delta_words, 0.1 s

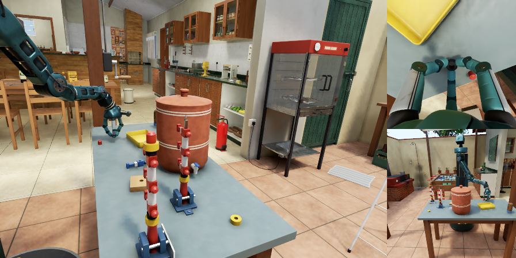R -419 414 1175, 0 100 0, -61 1 -79, 19, tips 0 -17 152, 16 9 152, -15 9 153. Base. Camera 456, 1 30 95, 100 -4 0

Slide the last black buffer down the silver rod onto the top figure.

R right 18 up 34 near 29 cw 2 close 15t500505498i493496497m507496497 B500500500
